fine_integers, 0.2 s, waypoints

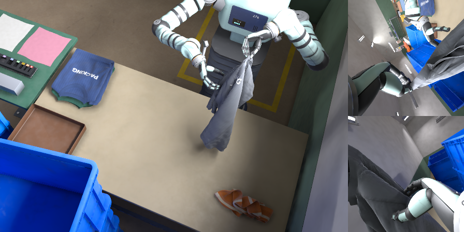R 522 1 1399, -2 98 -17, 100 2 0, 54, tips 12 6 105, 17 73 105, 3 73 105. L 514 79 1602, 93 10 -34, -10 99 0, 0, tips 11 -33 104, 18 -37 104, 7 -42 105. Base. Camera 1418 100 2671, -45 -15 -88, -39 92 5
52177,53,139884,-13204,-13450,-11059,5392,1246,628,10488,1740,7266,10505,328,7294,10532,51385,7913,160226,-980,19184,696,0,1097,-3347,10406,1752,-3717,10372,697,-4157,10506,0,0,0

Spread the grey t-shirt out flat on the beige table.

52087,1301,139830,-13201,-13442,-11069,5386,1253,654,10486,1736,7235,10504,332,7312,10534,51351,7892,160264,-977,19162,695,0,1665,-6232,8887,1472,-2128,9394,375,-3168,9940,8,21,1
